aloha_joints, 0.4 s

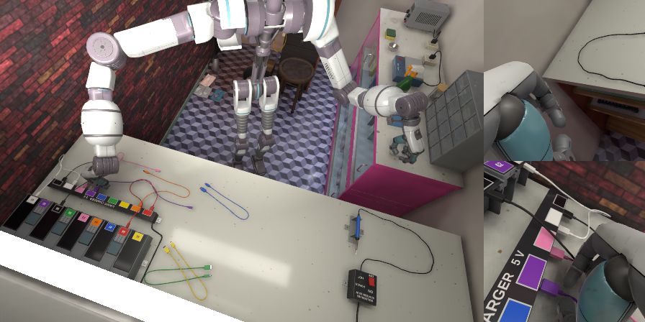R joints 78 83 -108 75 61 -72 136, 405 -896 10, 9 -6 -99, -60 -80 -1, 5, tips 23 40 133, 26 76 136, 9 54 92. L joints 24 31 10 113 20 -97 18, 621 482 202, 0 1 -100, -94 -34 -1, 2, tips 24 -42 133, 27 -75 135, 9 -54 93. Torso joints 568. Base. Camera 1010 -382 1102, -48 15 -86, 22 97 5
[0.415, 0.548, 0.183, 1.972, 0.358, -1.692, 0.313, 0.02, 0.024, -0.042, 0.133, 0.027, -0.075, 0.135, 0.009, -0.054, 0.093, 1.357, 1.441, -1.887, 1.310, 1.069, -1.248, 2.381, 0.04, 0.023, 0.040, 0.133, 0.026, 0.076, 0.136, 0.009, 0.054, 0.092, 0.568, 0.000, 0.000, 0.000]

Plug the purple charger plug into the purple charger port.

[0.416, 0.548, 0.182, 1.970, 0.357, -1.692, 0.313, 0.02, 0.024, -0.042, 0.133, 0.026, -0.075, 0.135, 0.009, -0.054, 0.093, 1.358, 1.438, -1.886, 1.305, 1.073, -1.253, 2.373, 0.00, 0.024, 0.044, 0.133, 0.027, 0.071, 0.135, 0.009, 0.054, 0.093, 0.568, 0.000, 0.000, 0.000]
